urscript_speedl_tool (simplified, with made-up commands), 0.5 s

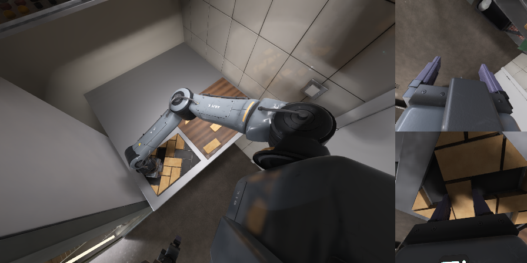R -229 808 94, 0 100 0, 10 0 100, 51. L -117 805 -279, 0 100 0, 43 0 90, 94. Base. Head -64 67. Camera 842, 0 92 39, 100 0 0

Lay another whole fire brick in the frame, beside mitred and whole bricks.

right: speedl(in_tool([0.000, 0.000, 0.007, 0.00, 0.00, 0.00]), a=5)
right: rq_move(69)
left: speedl(in_tool([0.000, 0.000, 0.000, 0.00, 0.00, 0.00]), a=5)
left: rq_move(0)
set_base([0.000, 0.000, 0.000])
set_head([0.00, 0.00])
